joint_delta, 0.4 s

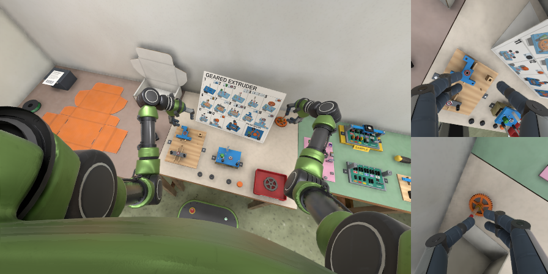R joints 18 24 72 46 -64 119, 692 -313 92, 21 15 -97, -80 -55 -25, 15, tips 0 -17 145, 12 16 147, -12 16 147. L joints 16 5 105 53 -93 112, 524 221 128, 11 -22 -97, 44 -87 24, 60, tips 0 39 145, 12 -38 146, -12 -38 147. Torso joints 726. Base. Head 13 63. Camera 95 13 861, 44 10 -89, 22 -98 0

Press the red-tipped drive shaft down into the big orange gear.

R503499477516515474499t500499500i500499500m500500500 L500500499500500500501t500500500i500500500m500500500 B500500500
